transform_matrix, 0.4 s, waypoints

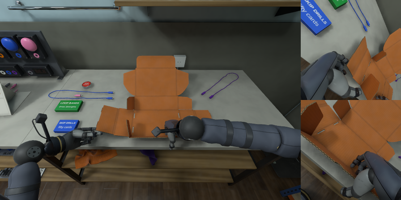R 431 -13 21, -14 3 -99, 94 33 -12, 42, tips 15 6 125, 15 82 125, 6 44 74, -10 40 66, -21 39 60. L 390 285 66, 45 -87 -20, -59 -46 66, 47, tips 15 -5 125, 15 -90 125, 6 -44 74, -10 -40 66, -21 -39 60. Base. Head 10 45. Camera 127 15 564, 70 12 -71, 18 -98 0
right matrix: -0.321 0.937 -0.138 0.431 0.945 0.327 0.028 -0.013 0.071 -0.121 -0.990 0.021; gripper: 0.042; thumb: 0.015 0.006 0.125; index: 0.015 0.082 0.125; middle: 0.006 0.044 0.074; ring: -0.010 0.040 0.066; little: -0.021 0.039 0.060
left matrix: 0.669 -0.592 0.450 0.390 0.175 -0.462 -0.869 0.285 0.723 0.660 -0.205 0.066; gripper: 0.047; thumb: 0.015 -0.005 0.125; index: 0.015 -0.090 0.125; middle: 0.006 -0.044 0.074; ring: -0.010 -0.040 0.066; little: -0.021 -0.039 0.060
base: 0.000 0.000 0.000
head: 0.178 0.789

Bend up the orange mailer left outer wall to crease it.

right matrix: -0.319 0.935 -0.154 0.430 0.945 0.326 0.018 -0.015 0.067 -0.140 -0.988 0.012; gripper: 0.049; thumb: 0.015 0.006 0.124; index: 0.015 0.095 0.125; little: -0.021 0.039 0.059
left matrix: 0.496 -0.750 0.437 0.406 0.120 -0.439 -0.890 0.224 0.860 0.494 -0.128 0.100; index: 0.015 -0.089 0.125; middle: 0.006 -0.044 0.075; ring: -0.010 -0.040 0.067
